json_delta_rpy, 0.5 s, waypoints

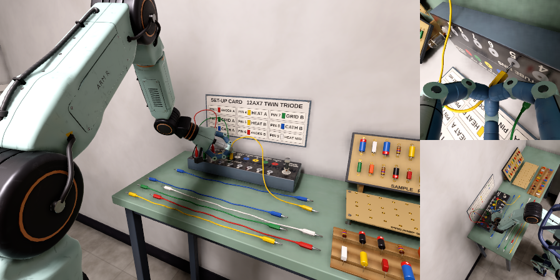R 582 113 99, 67 -54 -52, 46 84 -28, 0, tips 0 -9 133, 7 3 131, -5 5 134. Base. Camera -66 -344 428, 71 61 -34, 64 -76 -3

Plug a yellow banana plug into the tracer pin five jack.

{"arm": {"position": {"x": -1.7, "y": 0.3, "z": -6.0}, "rotation": {"roll": 0.0, "pitch": 0.0, "yaw": 0.1}, "thumb": {"thumb_x": 0.0, "thumb_y": 8.3, "thumb_z": -5.9}, "index": {"index_x": -7.0, "index_y": -2.1, "index_z": -4.3}, "middle": {"middle_x": 13.0, "middle_y": -10.0, "middle_z": -11.0}}}
